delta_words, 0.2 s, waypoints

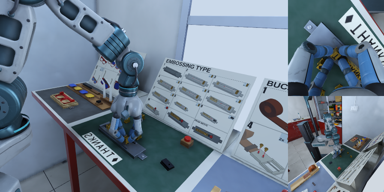R -38 359 501, 0 100 0, -71 0 70, 24, tips 0 -22 156, 22 0 157, 0 21 156, -21 0 156. Base. Camera 401, 3 38 93, 100 -7 0

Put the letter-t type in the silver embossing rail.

R right 5 up 18 away 6 ccw 1 open 10t500498501i501500501m500508502r497500501 B500500500
